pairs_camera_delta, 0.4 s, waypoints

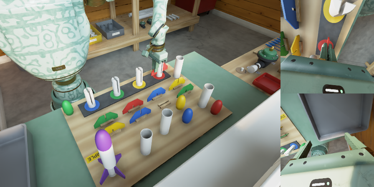R -479 75 439, -1 70 71, -90 30 -31, 110. L 77 -126 885, 0 70 72, -56 -60 58, 3. Base. Camera 620, 1 -70 -71

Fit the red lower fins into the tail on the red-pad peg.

R: position x=+1 y=+0 z=+0 | L: position x=-1 y=+1 z=+2 rotation rx=+0.4 ry=-0.3 rz=+0.4 grip=+18 | base forward=+0 left=+0 turn_left=+0.0
